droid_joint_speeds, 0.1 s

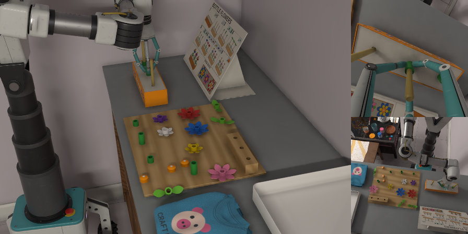R joints 76 0 -93 93 74 -88 4, 471 195 887, 0 0 -100, 0 100 0, 15, tips 0 -14 199, 12 7 199, -12 7 199. Torso joints 410. Base. Camera 401 -1555 1709, 8 85 -52, 99 -13 -5

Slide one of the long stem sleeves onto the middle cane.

[0.01, 0.01, 0.01, 0.01, 0.01, -0.01, 0.00, 0.90, 0.000, -0.020, 0.005, 0.033, 0.012, 0.007, -0.029, 0.021, 0.006, 0.000, 0.000, 0.000, 0.00]
